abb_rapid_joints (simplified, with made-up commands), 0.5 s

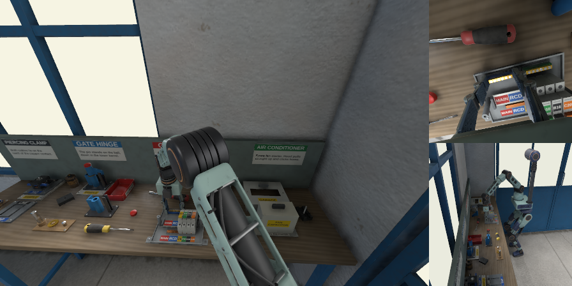R joints -37 43 -6 84 5 53 33, 509 313 892, 0 0 -100, -5 -100 0, 58. Torso joints 340. Base. Camera 11 133 1505, 89 -2 -47, -2 -100 0
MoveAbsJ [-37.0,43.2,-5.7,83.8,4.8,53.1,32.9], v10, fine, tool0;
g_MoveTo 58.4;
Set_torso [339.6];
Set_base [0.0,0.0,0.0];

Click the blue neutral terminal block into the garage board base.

MoveAbsJ [-37.3,43.3,-6.0,83.3,4.5,53.8,33.2], v10, fine, tool0;
g_MoveTo 68.6;
Set_base [0.0,0.2,0.0];
